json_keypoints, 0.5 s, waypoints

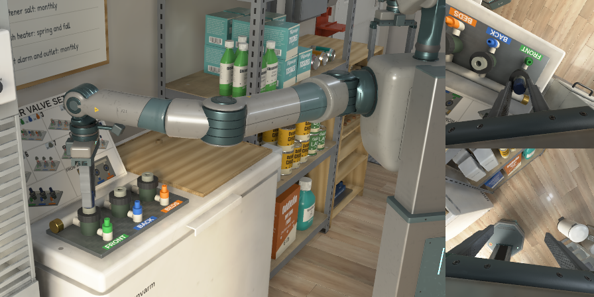R 504 -140 1162, 0 0 -100, 0 -100 0, 128. L 7 910 960, 0 0 -100, -98 20 0, 38. Base. Camera -1382 915 1691, 89 -22 -40, -23 -97 4
{"right": {"points": [503.8, -139.9, 1281.8, 503.6, -66.1, 1161.8, 503.4, -214.1, 1161.9]}, "left": {"points": [7.6, 911.0, 1080.1, -20.9, 916.3, 960.2, 35.8, 904.7, 960.1]}, "base": [0.0, 0.0, 0.000]}

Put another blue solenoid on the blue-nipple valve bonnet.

{"right": {"points": [503.7, -139.9, 1281.8, 503.7, -65.9, 1161.8, 503.5, -213.9, 1161.8]}, "left": {"points": [11.7, 909.0, 1113.1, -16.8, 914.5, 993.1, 39.9, 902.8, 993.1]}, "base": [-0.2, 0.2, 0.000]}
